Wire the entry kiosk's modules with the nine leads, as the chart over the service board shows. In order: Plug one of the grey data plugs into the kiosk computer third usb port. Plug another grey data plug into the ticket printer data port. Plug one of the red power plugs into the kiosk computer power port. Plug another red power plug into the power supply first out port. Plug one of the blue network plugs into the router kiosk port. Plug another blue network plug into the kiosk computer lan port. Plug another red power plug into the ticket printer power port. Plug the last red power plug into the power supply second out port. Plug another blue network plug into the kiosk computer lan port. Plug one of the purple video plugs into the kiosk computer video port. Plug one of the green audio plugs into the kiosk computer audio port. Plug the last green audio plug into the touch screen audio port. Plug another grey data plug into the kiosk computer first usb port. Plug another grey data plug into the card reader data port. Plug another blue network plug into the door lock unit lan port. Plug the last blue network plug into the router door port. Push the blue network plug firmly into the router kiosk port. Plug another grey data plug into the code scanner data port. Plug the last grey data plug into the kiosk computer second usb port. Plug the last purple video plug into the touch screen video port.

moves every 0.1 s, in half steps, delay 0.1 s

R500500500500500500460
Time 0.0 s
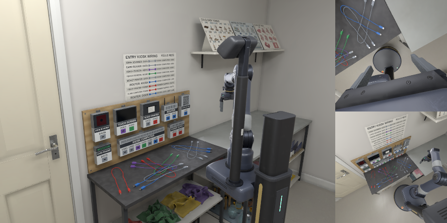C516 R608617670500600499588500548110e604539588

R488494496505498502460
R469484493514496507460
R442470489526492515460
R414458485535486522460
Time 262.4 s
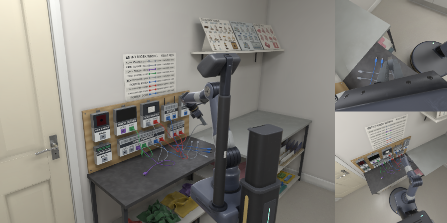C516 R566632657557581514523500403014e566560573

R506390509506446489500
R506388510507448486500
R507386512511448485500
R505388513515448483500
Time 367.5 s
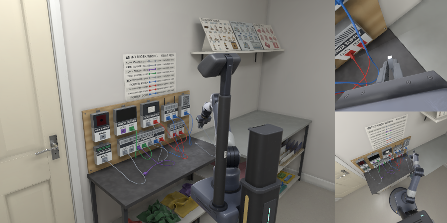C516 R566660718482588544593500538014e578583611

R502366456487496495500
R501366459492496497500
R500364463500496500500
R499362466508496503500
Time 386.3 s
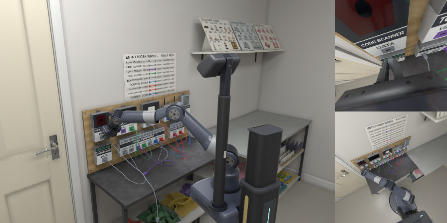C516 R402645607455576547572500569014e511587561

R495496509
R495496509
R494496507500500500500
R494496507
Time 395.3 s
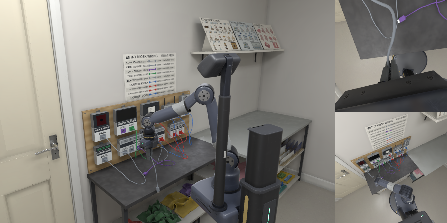C516 R474659569499600500555500584002e548561553

R520494537503454501500
R519500536502452499500
R519500536500452500500
R520500537500454500500
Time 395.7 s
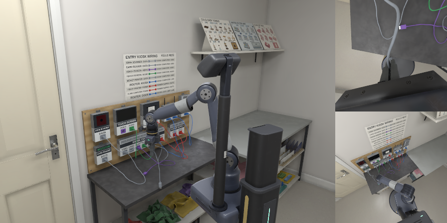C516 R478658577500600500522500598002e550560555

R520498537503454501500
R519500536503454501500
R521502537502454499500
R525504540502452499500
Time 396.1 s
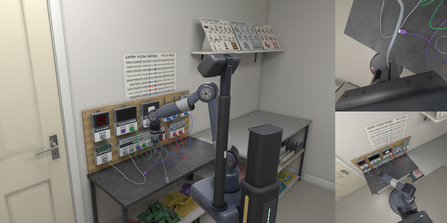C516 R482658584499600500487500599002e552560557

R527508541502452499500
R532512541500452500500
R534516542500454500500
R530518537503460501500
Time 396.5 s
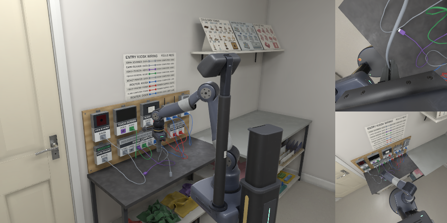C516 R488661593500600499453500588002e553560559

R525514529503470501500
R515506516500484500500
R507502506
hold
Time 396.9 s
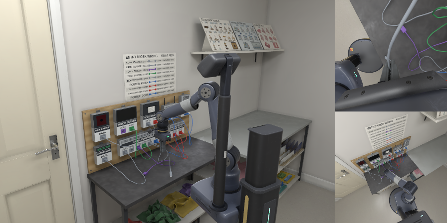C516 R492663598499600499438500578002e554560561

hold
R502498499
hold
hold
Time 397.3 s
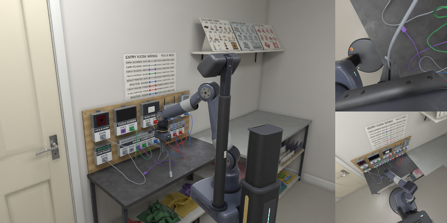C516 R492663598499600500438500578002e554560561

R489484505509498507500
R477470507519496514500
R470478501525496520500
R467498494529496523500
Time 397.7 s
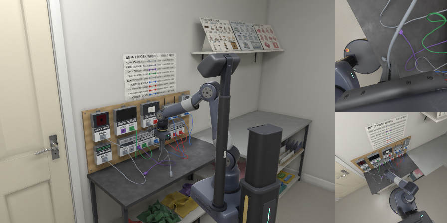C516 R488660599493599509437489577002e557558557

R467520483526496522500
R469538476521494520500
R471546471518494517500
R474548467514496514500
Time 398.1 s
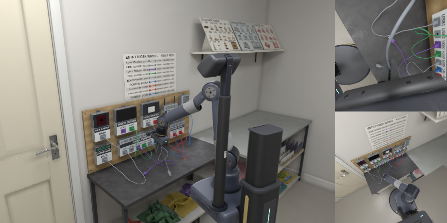C516 R481665595477594526437466570002e555558554

R475548469508496510500
R475548469507496508500
R475548471507498506500
R477548470505498507500
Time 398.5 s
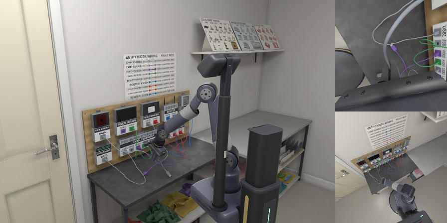C516 R475676588470590532438456565002e546561554

R478550472
R480552472503498503500
R480552472
R482554471
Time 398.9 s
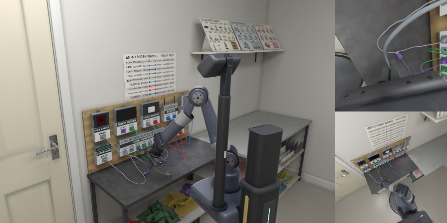C516 R470687582468588534439453563002e535567553

R481552473
R481550473
R482544473
R488534475
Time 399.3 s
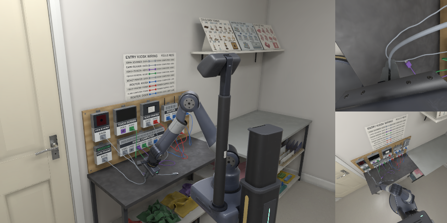C516 R465699576468588534439453563002e524574551

R494518485
hold
hold
hold
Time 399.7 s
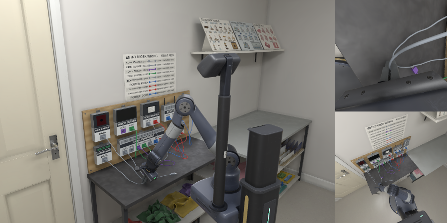C516 R464702574467588534439453563002e522575550

hold
R500500500500500500530
hold
R502498499
hold
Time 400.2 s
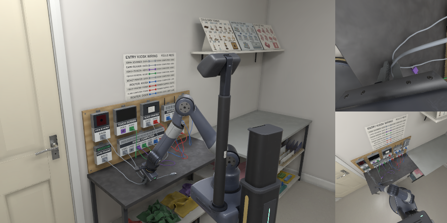C516 R463702573467588534439453563021e522575550

hold
hold
hold
hold
